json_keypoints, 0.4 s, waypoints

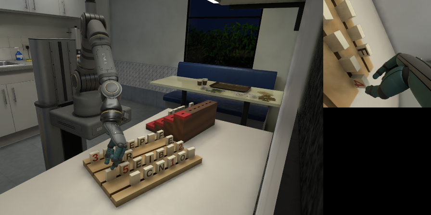R 462 -262 924, -13 -38 -91, 95 -32 0, 11, tips 12 23 105, 13 55 106, 6 37 62. Base. Camera 842 -627 1274, -48 81 -32, 85 52 4
{"arm": {"points": [477.1, -215.5, 1034.2, 447.4, -256.6, 924.3, 476.4, -266.5, 924.4], "thumb": [12.2, 22.9, 105.0], "index": [12.6, 55.1, 105.5], "middle": [5.7, 37.1, 62.0]}, "base": [0.0, 0.0, 0.000]}

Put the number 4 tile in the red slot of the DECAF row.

{"arm": {"points": [477.6, -215.0, 1016.0, 447.9, -256.4, 906.2, 477.9, -266.2, 906.3], "thumb": [12.2, 23.0, 105.0], "index": [12.1, 55.3, 105.5], "middle": [5.7, 37.1, 61.6]}, "base": [0.0, 0.1, 0.000]}
